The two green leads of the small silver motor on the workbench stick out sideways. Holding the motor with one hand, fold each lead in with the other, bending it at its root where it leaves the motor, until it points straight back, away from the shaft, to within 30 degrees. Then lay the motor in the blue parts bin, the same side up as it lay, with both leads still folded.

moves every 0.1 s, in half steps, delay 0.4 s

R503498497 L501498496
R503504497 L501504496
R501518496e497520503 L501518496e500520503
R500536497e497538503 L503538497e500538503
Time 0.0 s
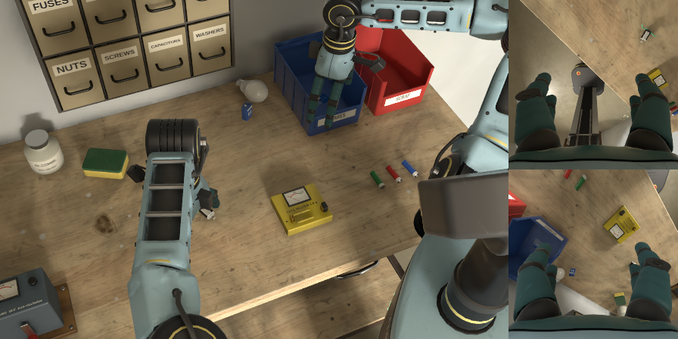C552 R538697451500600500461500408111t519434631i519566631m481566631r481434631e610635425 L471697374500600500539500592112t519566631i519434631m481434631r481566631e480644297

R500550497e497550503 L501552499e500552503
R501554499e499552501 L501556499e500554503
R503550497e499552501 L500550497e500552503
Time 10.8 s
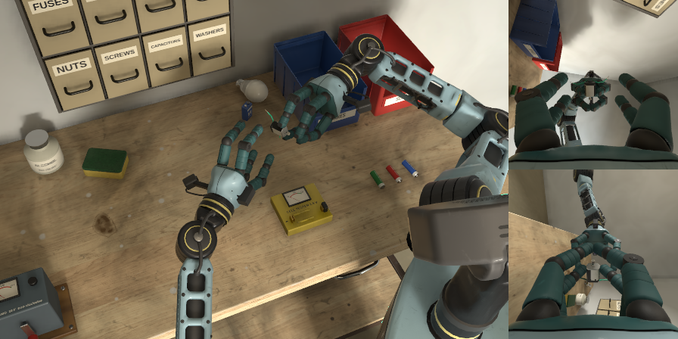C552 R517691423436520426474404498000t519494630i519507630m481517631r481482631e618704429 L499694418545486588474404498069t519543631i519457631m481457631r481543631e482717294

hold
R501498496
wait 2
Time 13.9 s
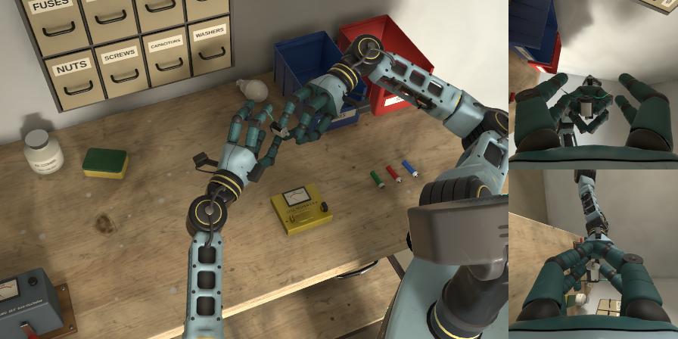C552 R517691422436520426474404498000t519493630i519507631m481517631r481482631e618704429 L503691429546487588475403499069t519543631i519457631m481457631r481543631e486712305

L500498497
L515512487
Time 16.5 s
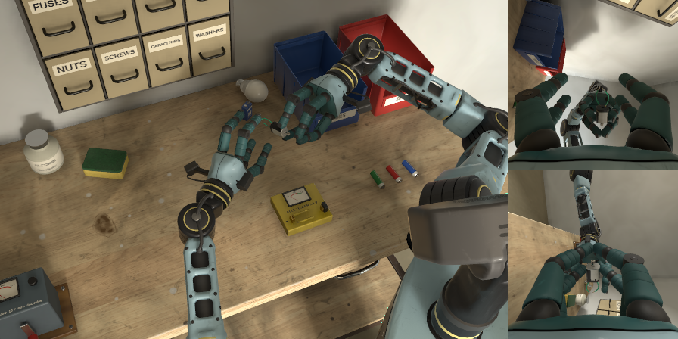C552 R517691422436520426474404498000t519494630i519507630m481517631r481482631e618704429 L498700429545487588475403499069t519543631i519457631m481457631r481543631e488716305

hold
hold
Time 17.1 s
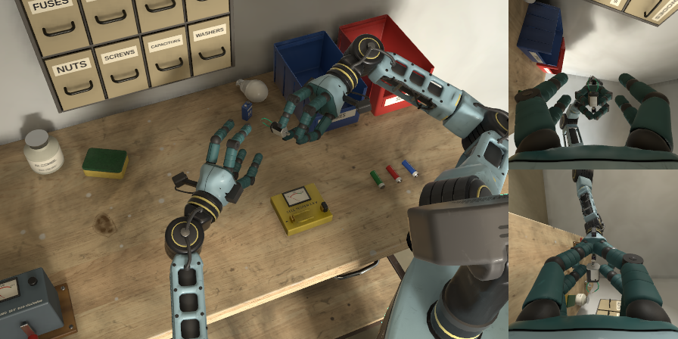C552 R517691422436520426474404498000t519494630i519507631m481517631r481482631e618704429 L494697421545487588475403499069t519543631i519457631m481457631r481543631e483717298

hold
hold
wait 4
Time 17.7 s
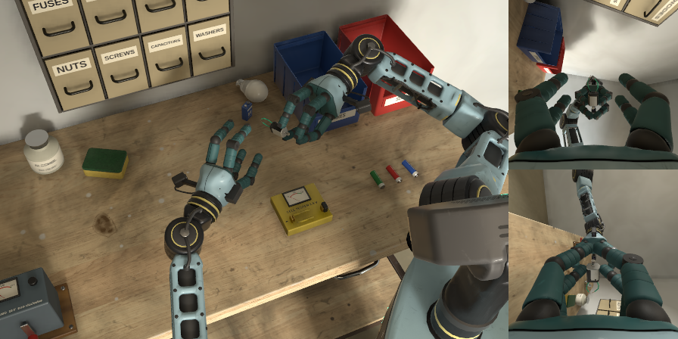C552 R517691422436520426474404498000t519494630i519507631m481517631r481482631e618704429 L494697421545487588475403499069t519543631i519457631m481457631r481543631e483717297

hold
hold
hold
Ri500497498
Rt500501499
hold
hold
hold
hold
Ri500497499
hold
hold
Rt500502500
hold
hold
Rt500502499i500496499
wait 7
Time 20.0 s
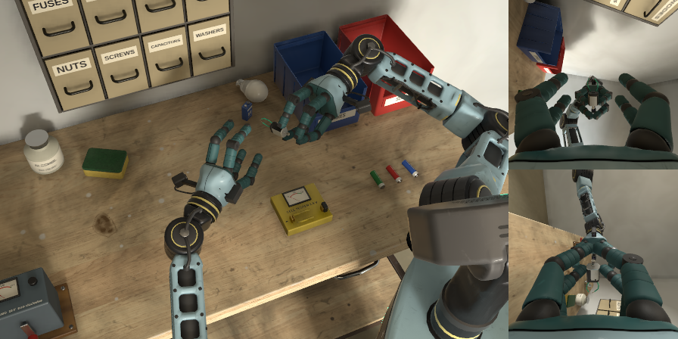C552 R517691422436520426474404498000t519493630i519506631m481517631r481482631e618704429 L494697420545487588475403499069t519543631i519457631m481457631r481543631e483717297

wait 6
R518496513503500497500
R531494534508502491500
R544502565516504479500
R548512587524506468500
R544522600532506459500
R540526604536506455500 L500498497
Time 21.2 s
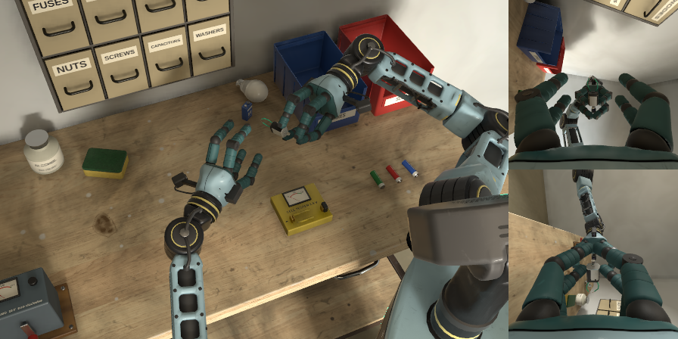C552 R518691423436520426473404497000t519493630i519506631m481517631r481482631e618704429 L494697420545487588475403499069t519543631i519457631m481457631r481543631e483717297

R536528600539508452500
R534528596539508449500
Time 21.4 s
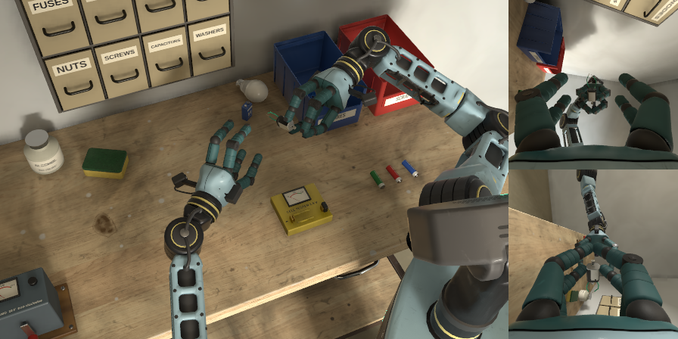C552 R521691428436525428469405494000t519493630i519506631m481517631r481482631e618703429 L494697420545487588475403499069t519543631i519457631m481457631r481543631e483717297

R532528592540508447500
R531528591540508447500
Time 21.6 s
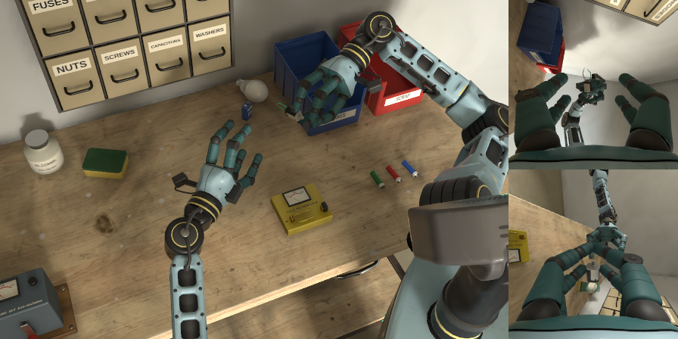C552 R526693436438538431459410487000t519493630i519506631m481517631r481482631e616700431 L494697420545487588475403499069t519543631i519457631m481457631r481543631e483717297

R531528591543508447500
R531528591543508447500
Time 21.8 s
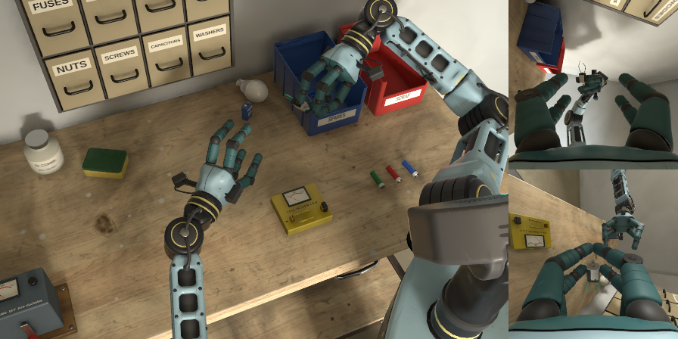C552 R529696446443553437447418479000t519493630i519506631m481517631r481482631e614696434 L494697421545487588475403499069t519543631i519457631m481457631r481543631e483717297

R532530592542508449500
R532532595542510449500
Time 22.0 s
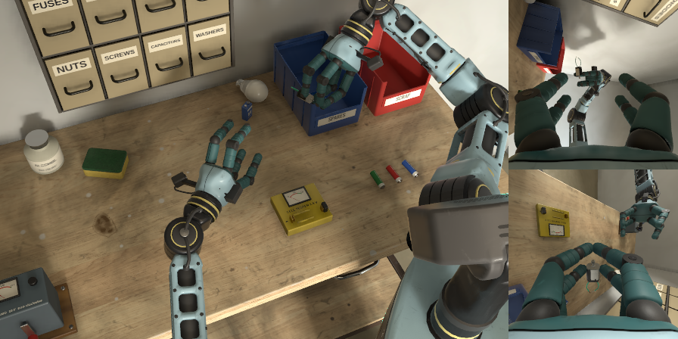C552 R532699454451568445435430472000t519493630i519506631m481517631r481482631e611691436 L494697421545487588475403499069t519543631i519457631m481457631r481543631e483717297

R533538601542510449500
R534546602542508449500
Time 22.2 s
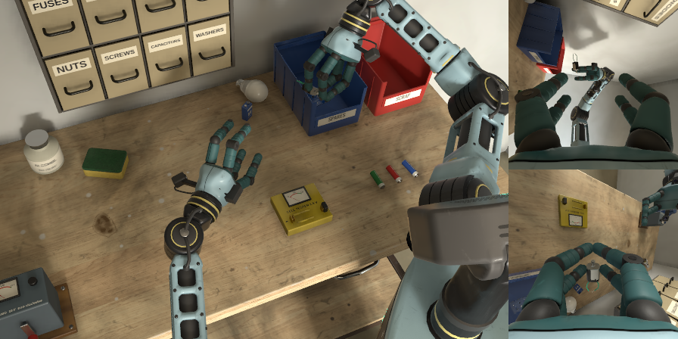C552 R535702462461580454424444466000t519493630i519506631m481517631r481482631e607687438 L494697421545487588475403499069t519543631i519457631m481457631r481543631e483717297

R533560598538506456500
R531570585531504463500e458474505
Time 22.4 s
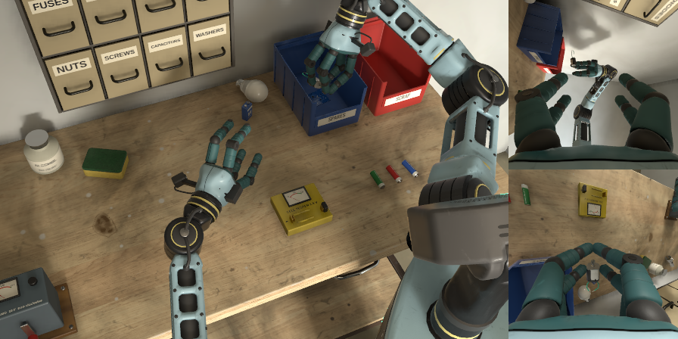C552 R537705471473590464416460463000t519493630i519506631m481517631r481482631e603683440 L494697421545487588475403499069t519543631i519457631m481457631r481543631e483717297

R525570564522504476500
R519560542i500497498
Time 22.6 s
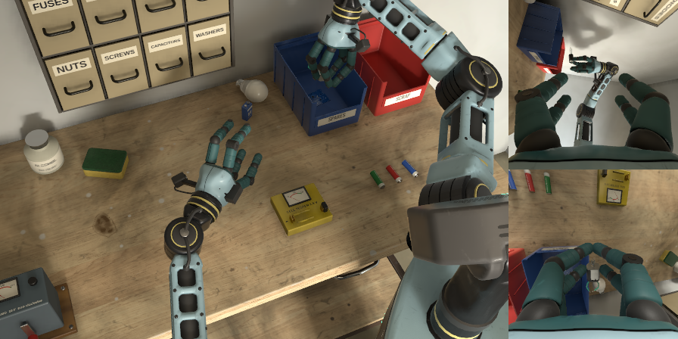C552 R540708479486596475411477462000t519493630i519506631m481517631r481482631e599679441 L494697420545487588475403499069t519543631i519457631m481457631r481543631e483717297

R514538521
R507518507
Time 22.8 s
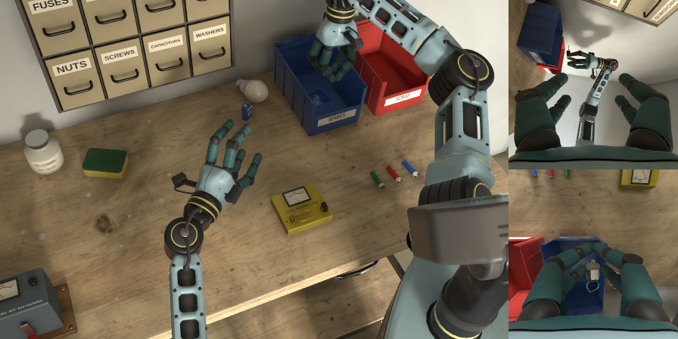C552 R543713488499599485408494462000t519493630i519506631m481517631r481482631e595676442 L494697420545487588475403499069t519543631i519457631m481457631r481543631e483717297

hold
hold
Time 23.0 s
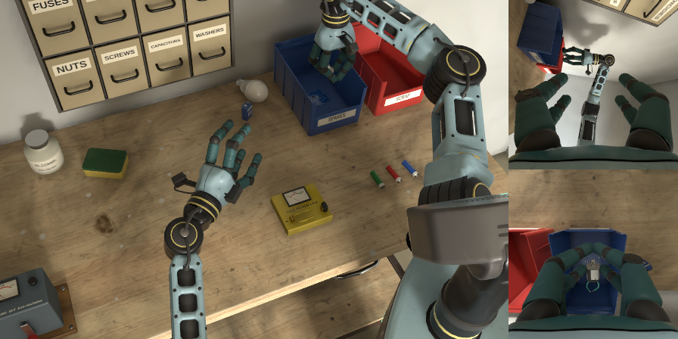C552 R546720495508599491407504463000t519493630i519506631m481517631r481482631e592675442 L494697421545487588475403499069t519543631i519457631m481457631r481543631e483717297

hold
hold
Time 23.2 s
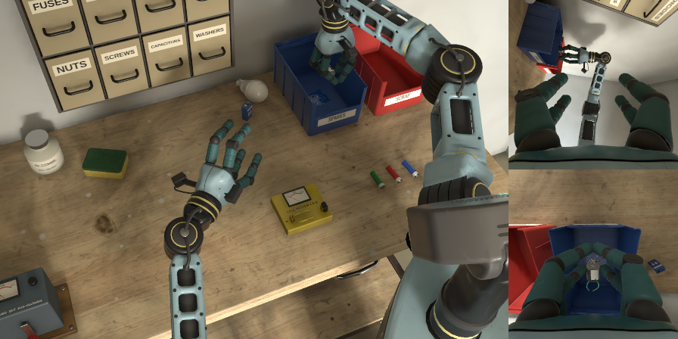C552 R547724498509599493407506463000t519493630i519506630m481517631r481482631e591675442 L494697421545487588475403499069t519543631i519457631m481457631r481543631e483717297

hold
hold
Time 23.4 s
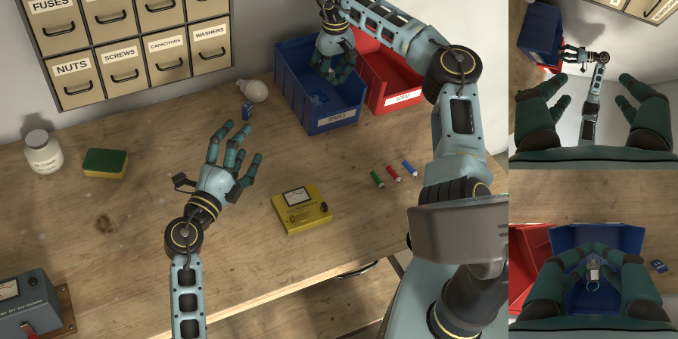C552 R547725498509599494407506463000t519493630i519506630m481517631r481482631e591675442 L494697421545487588475403499069t519543631i519457631m481457631r481543631e483717297

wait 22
R501500496
R503516497
R503538497
R503562497e497502500
R503578497
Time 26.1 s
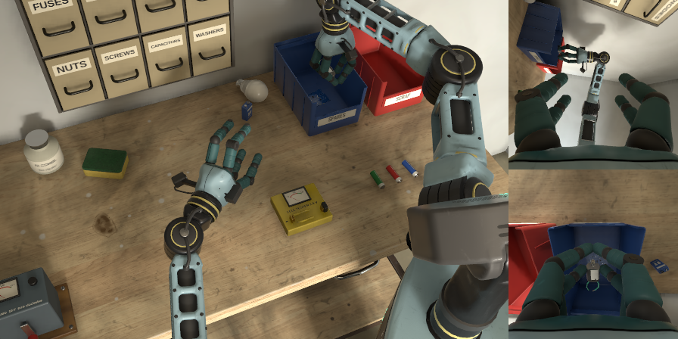C552 R547725498509599494407507463000t519493630i519506630m481517631r481482631e592675442 L494697421545487588475403499069t519543631i519457631m481457631r481543631e483717297

R503588497
R503592497
